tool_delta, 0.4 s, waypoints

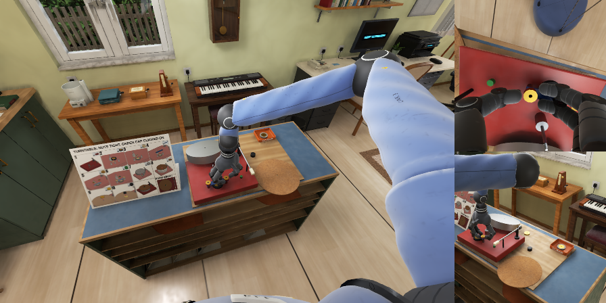R -7 738 526, -4 100 1, -88 -3 -47, 28, tips 0 -26 158, 15 24 161, -15 24 160. Base. Head -7 46. Camera 1688, 0 72 69, 100 0 0

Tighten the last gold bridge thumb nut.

R500500499500501407501t500501500i500500500m500500500 B500500500
